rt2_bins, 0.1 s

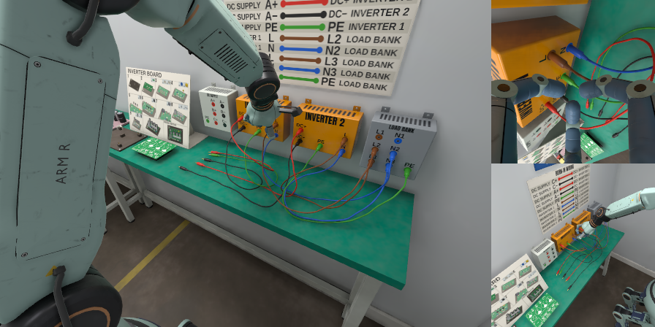R 579 53 186, 58 27 -77, -81 28 -51, 18, tips 0 -19 133, 14 8 133, -14 8 132. Camera -2 -275 519, 66 47 -58, 55 -84 -6

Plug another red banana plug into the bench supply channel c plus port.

0 118 133 130 144 137 113 225 128 128 128 128 128 128 128 128 128
